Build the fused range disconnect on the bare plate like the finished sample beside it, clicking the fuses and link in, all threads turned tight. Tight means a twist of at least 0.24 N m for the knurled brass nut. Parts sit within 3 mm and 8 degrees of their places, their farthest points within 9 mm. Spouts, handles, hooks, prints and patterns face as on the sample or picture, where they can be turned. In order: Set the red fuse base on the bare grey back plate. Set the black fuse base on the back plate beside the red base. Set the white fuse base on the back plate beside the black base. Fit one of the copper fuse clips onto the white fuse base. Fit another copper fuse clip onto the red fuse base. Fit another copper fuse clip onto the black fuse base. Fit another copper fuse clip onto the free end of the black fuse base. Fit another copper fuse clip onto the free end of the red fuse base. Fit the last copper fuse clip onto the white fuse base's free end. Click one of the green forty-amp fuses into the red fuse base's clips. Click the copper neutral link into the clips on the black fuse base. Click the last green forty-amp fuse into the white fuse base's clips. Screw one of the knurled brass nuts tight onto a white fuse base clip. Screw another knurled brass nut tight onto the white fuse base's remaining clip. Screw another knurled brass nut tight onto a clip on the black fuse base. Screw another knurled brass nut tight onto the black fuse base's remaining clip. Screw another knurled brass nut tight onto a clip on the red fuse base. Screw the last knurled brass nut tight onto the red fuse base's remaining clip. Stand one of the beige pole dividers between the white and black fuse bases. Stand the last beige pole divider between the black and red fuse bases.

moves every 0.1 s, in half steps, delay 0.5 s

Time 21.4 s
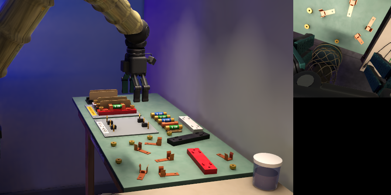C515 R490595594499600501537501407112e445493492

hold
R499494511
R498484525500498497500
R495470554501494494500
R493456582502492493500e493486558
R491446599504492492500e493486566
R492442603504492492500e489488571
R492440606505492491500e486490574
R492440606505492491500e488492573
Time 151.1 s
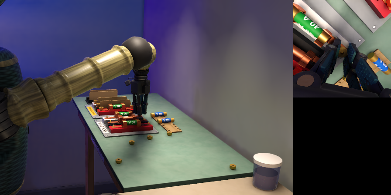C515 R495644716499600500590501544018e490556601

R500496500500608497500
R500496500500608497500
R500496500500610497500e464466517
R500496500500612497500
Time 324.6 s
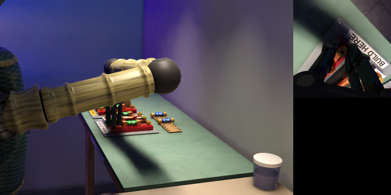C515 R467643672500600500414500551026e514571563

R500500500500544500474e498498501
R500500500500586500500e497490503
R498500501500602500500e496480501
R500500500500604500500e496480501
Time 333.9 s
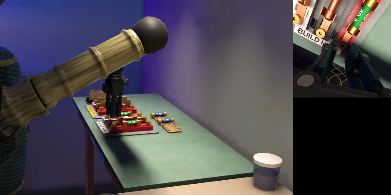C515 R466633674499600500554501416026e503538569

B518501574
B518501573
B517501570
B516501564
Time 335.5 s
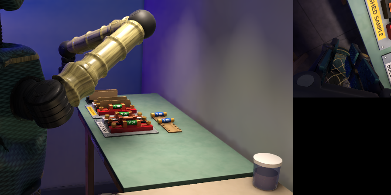C515 R408633730500600500590500457026e495538657

R521470579500524500500e480506519
R526484603500532500500e469514531
R528494612502538499500e460518539
R531498615502542499500e455524543
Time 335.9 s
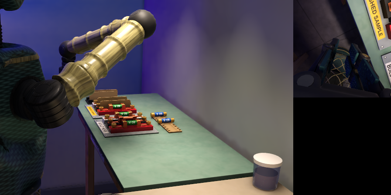C515 R409630731500600500590500455026e494535656

R529500616503544500500e449526545
R529502616503544500500e443530547
R530500613503544497500e440536550
R528504612503542497500e436544551
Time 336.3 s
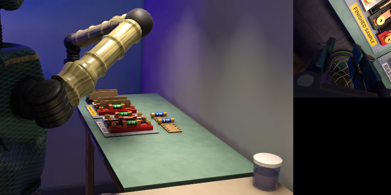C515 R413625748500600499579500439040e488538663

R527510605503536497500e433550551
R522522586502528499500
R516532562503520500500
R510534536504512499500
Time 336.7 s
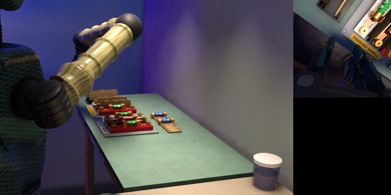C515 R421625777499600499552499414040e476546673

R503528516503508497500
R501514504
hold
hold
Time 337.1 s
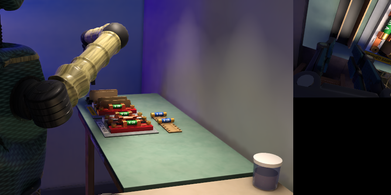C515 R426629794499600499533499406040e463557683

hold
R513502503500500500479
R529504504
R545508507
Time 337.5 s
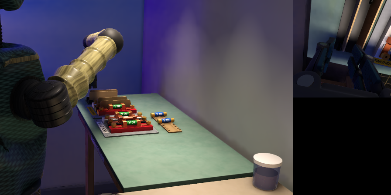C515 R427633798500600500528500404040e462559684

R552512509e523522496
R536520506e519522497
R517524502500498500481
R503518500
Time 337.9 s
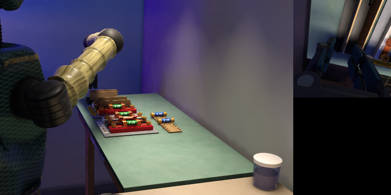C515 R431634798500600500529500404018e463560684

hold
R500506500
hold
hold
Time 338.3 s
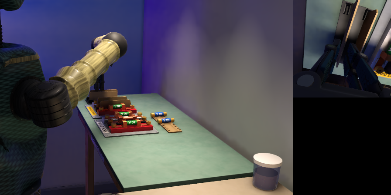C515 R438638799500600500529500404003e466564684

R500486500
R500462497
R504426483
R510404463e534436466
R526416431e572428443
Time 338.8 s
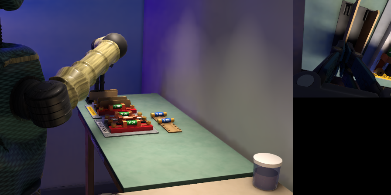C515 R438638799500600500529500404002e466564684

R539446403
R546472386
R543486380e599444410
R544494378e596458409
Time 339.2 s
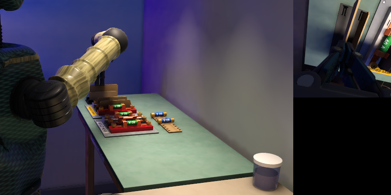C515 R439625796500600500529500404002e469555680

R545500379497498503500e586462407
R547500378e580466405
R545500376e575472403
R545500376e571478401
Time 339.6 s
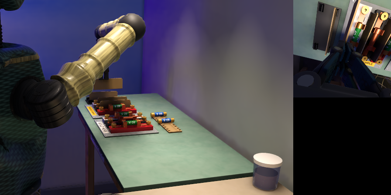C515 R448617769501600501529501404002e490539662

R543502380e566482401
R544506378e562488399
R543512380e558494397
R542524384497498500500e554504403
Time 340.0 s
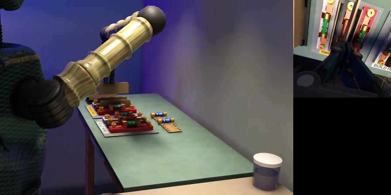C515 R457617746500600501530501405002e508531641

R540538391e551514411
R530552418e541520437
R519558445e529522466
R510552471e515518487
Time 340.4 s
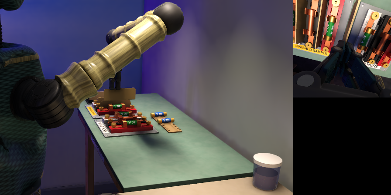C515 R466618720500600501530501405002e522528618

R504536486e509514498
R502518496
hold
hold
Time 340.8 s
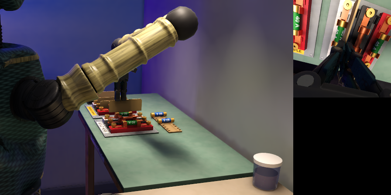C515 R473630701500600500531500405002e530532604

R496498501
hold
R494500499
R492502499
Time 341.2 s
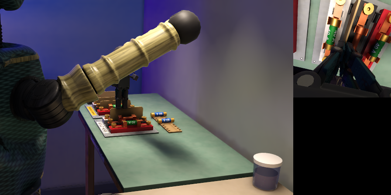C515 R474634700500600500531500405002e532534604

R492506499
R496508498
R499510498
R500510500
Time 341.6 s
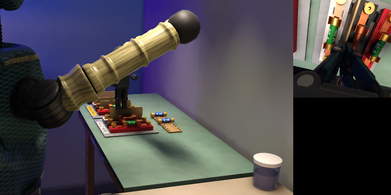C515 R473634700500600500531500405002e531534604

R498512501
R498516501
R498520501
R498518501
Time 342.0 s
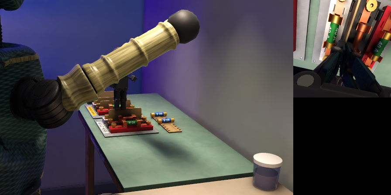C515 R472635700500600500531500405002e531534605

R497516500
R497518500
R497518500e507516502
R498500501500500500500
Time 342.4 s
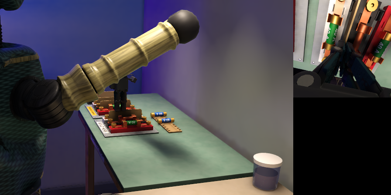C515 R472637700501600500531500405002e531534606

hold
hold
hold
hold
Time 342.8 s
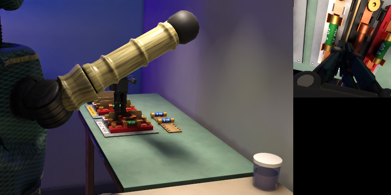C515 R472638700500600500531500405002e531535607

hold
hold
R497502500
R497504500
R497508500
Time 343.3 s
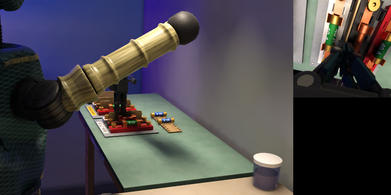C515 R472638700500600500531500405002e531535607

R497514500
R499518498
R499522498
R499528498
R499532498
R499536498
R499542498
R500502500
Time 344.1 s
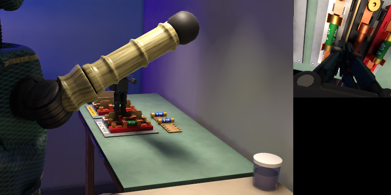C515 R472638700500600500531500405002e531535607

hold
hold
hold
hold
hold
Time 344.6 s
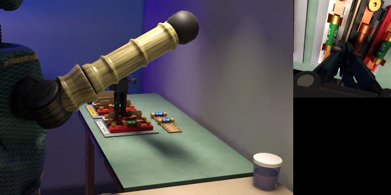C515 R472638700500600500531500405002e531534606

R500500500
hold
hold
hold
hold
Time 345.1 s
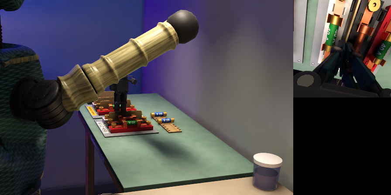C515 R472638700500600500531500405002e530534607

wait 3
R500500500500500500510
R500500500500500500508
hold
hold
R498496501
R497482500
R492468506500500500526
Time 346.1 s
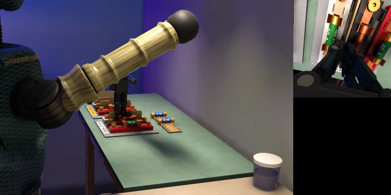C515 R472638700500600500531500405015e530534606

R478460536e482486525
R464464569e468488558
R453480594e454494585
R448492603e449502598
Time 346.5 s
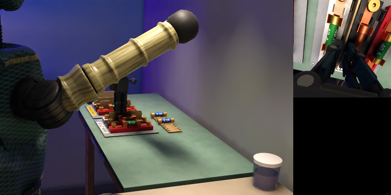C515 R472636700500600500531500405014e530533606

R446498607e446508600
R446500607e443512597
R445502609e440518594
R446502607e437520589
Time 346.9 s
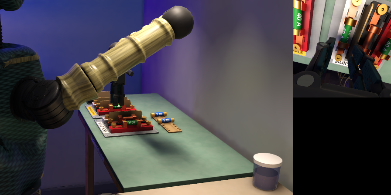C515 R464629716500600499531499405040e523531617

R448502606e434524586
R446500607e431526583
R446500607e427530581
R445502606e425536578
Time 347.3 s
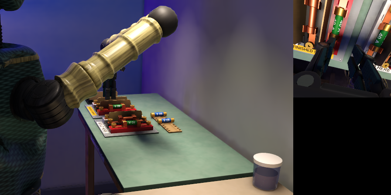C515 R454629736500600499531499405040e511533639

R447502605e421538574
R451502598e420540569
R460508583e431542558
R469516565
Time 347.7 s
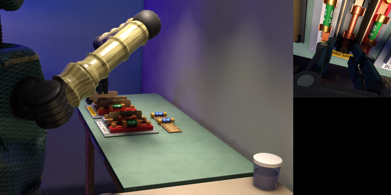C515 R441629763500600499531499405040e495539658

R482522541
R493522519
R498514504
R501504502
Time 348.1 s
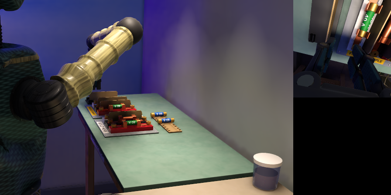C515 R431630782500600499531499405040e478549673

hold
R500500500
R503500500502500499479
R513502503
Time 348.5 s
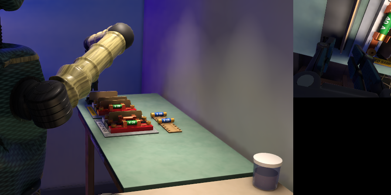C515 R429634786500600499531499405040e473553678

R524504506
R536508512
R543510514
R530516508e514522501
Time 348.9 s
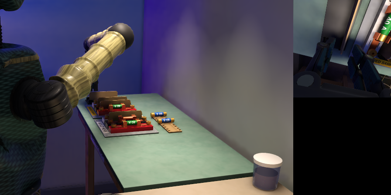C515 R430634787500600500531500405024e473553678

R514520504500500500481e510520502
R501518502
hold
hold
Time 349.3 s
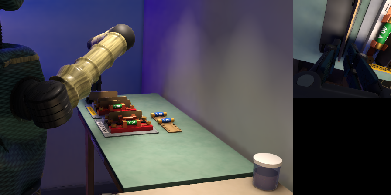C515 R438636789500600500531500405019e475555678

R500502500
hold
hold
R500484500
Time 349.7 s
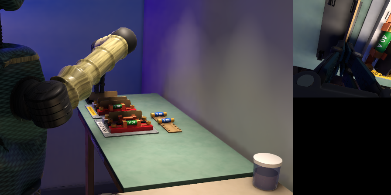C515 R438639789500600500531500405002e476557678

R500462497
R506432482
R512418461e530446464
R526426434e558442444
R538450408e575440427
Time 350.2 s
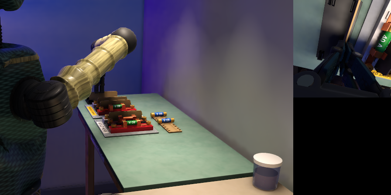C515 R439638789500600500531500405002e476557678

R544472393e583446418
R544484388e583456415
R543496386e577462415
R544500388e573468413
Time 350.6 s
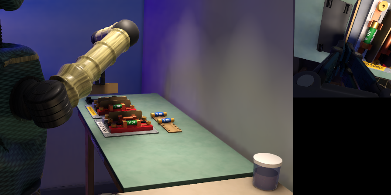C515 R442622779501600501531501405002e482546670

R543500386e569474411
R543500386e567478408
R543500386e561480405
R544500388e559484402
